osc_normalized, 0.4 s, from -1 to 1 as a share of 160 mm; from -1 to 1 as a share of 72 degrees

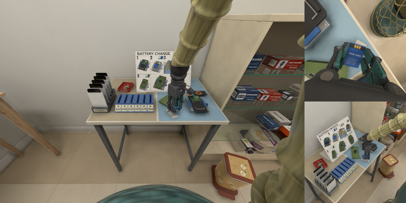R 573 -197 61, -5 -4 -100, -47 88 -1, 45. Base. Camera 135 -10 468, 77 -10 -63, -12 -99 0

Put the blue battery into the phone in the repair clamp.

[0.071, -0.315, 0.048, 0.004, 0.006, 0.535, 0.37, 0.000, 0.000, 0.000]
